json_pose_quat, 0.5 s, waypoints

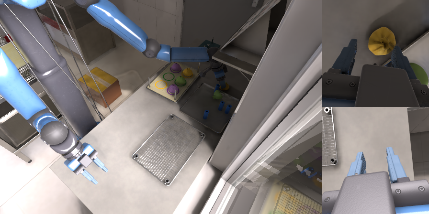R 501 -248 146, 57 1 -82, 0 -100 -1, 42. L 654 566 42, 32 27 -91, 64 -77 0, 67. Base. Camera 821 -302 848, -35 50 -79, 82 57 -1
{"right": {"position": [0.501, -0.248, 0.146], "rotation": [0.004, -0.954, 0.004, -0.301], "gripper": 0.042}, "left": {"position": [0.654, 0.566, 0.042], "rotation": [0.075, -0.919, -0.329, -0.201], "gripper": 0.067}, "base": [0.000, 0.000, 0.000]}

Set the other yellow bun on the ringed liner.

{"right": {"position": [0.500, -0.248, 0.146]}, "left": {"position": [0.675, 0.565, 0.021], "rotation": [0.074, -0.918, -0.331, -0.204], "gripper": 0.060}}
